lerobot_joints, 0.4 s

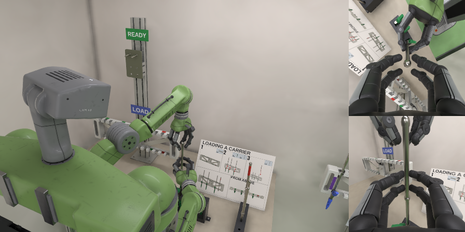R joints 3 -16 27 104 73 -49 50, 608 -85 322, 85 53 1, 53 -85 1, 5, tips 18 -10 146, 18 11 146, -18 11 146, -18 -11 146. L joints -26 68 38 9 64 -153 56, 622 -68 409, 0 0 -100, -82 57 0, 19, tips 19 17 147, 18 -18 146, -18 -17 146, -18 17 146. Torso joints 821. Base. Camera -274 -407 1056, 82 34 -46, 39 -92 2
{"right_j1.pos": 3.4, "right_j2.pos": -16.1, "right_j3.pos": 26.7, "right_j4.pos": 104.0, "right_j5.pos": 72.8, "right_j6.pos": -48.6, "right_j7.pos": 50.1, "right_grip.pos": 4, "right_thumb_x.pos": 18.0, "right_thumb_y.pos": -10.4, "right_thumb_z.pos": 146.3, "right_index_x.pos": 18.4, "right_index_y.pos": 10.8, "right_index_z.pos": 146.3, "right_middle_x.pos": -18.4, "right_middle_y.pos": 10.6, "right_middle_z.pos": 145.9, "right_ring_x.pos": -18.4, "right_ring_y.pos": -10.8, "right_ring_z.pos": 145.9, "left_j1.pos": -26.2, "left_j2.pos": 68.0, "left_j3.pos": 38.3, "left_j4.pos": 8.6, "left_j5.pos": 64.0, "left_j6.pos": -152.6, "left_j7.pos": 55.6, "left_grip.pos": 15, "left_thumb_x.pos": 18.8, "left_thumb_y.pos": 17.1, "left_thumb_z.pos": 146.8, "left_index_x.pos": 18.4, "left_index_y.pos": -17.6, "left_index_z.pos": 146.3, "left_middle_x.pos": -18.4, "left_middle_y.pos": -17.1, "left_middle_z.pos": 146.4, "left_ring_x.pos": -18.4, "left_ring_y.pos": 17.4, "left_ring_z.pos": 146.1, "t1.pos": 821.3, "forward.pos": 0.0, "left.pos": 0.0, "turn_left.pos": 0.0}

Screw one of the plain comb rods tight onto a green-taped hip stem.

{"right_j1.pos": 3.4, "right_j2.pos": -16.4, "right_j3.pos": 27.6, "right_j4.pos": 103.7, "right_j5.pos": 72.5, "right_j6.pos": -48.8, "right_j7.pos": 50.6, "right_grip.pos": 0, "right_thumb_x.pos": 18.0, "right_thumb_y.pos": 4.1, "right_thumb_z.pos": 139.7, "right_index_x.pos": 18.4, "right_index_y.pos": -9.4, "right_index_z.pos": 136.6, "right_middle_x.pos": -18.4, "right_middle_y.pos": -7.7, "right_middle_z.pos": 137.0, "right_ring_x.pos": -18.4, "right_ring_y.pos": 7.8, "right_ring_z.pos": 136.8, "left_j1.pos": -26.7, "left_j2.pos": 62.7, "left_j3.pos": 48.0, "left_j4.pos": 5.1, "left_j5.pos": 66.2, "left_j6.pos": -155.2, "left_j7.pos": 111.6, "left_grip.pos": 15, "left_thumb_x.pos": 18.8, "left_thumb_y.pos": 17.2, "left_thumb_z.pos": 146.8, "left_index_x.pos": 18.4, "left_index_y.pos": -18.3, "left_index_z.pos": 146.3, "left_middle_x.pos": -18.4, "left_middle_y.pos": -16.9, "left_middle_z.pos": 146.3, "left_ring_x.pos": -18.4, "left_ring_y.pos": 17.5, "left_ring_z.pos": 146.1, "t1.pos": 819.4, "forward.pos": 0.0, "left.pos": 0.0, "turn_left.pos": 0.0}
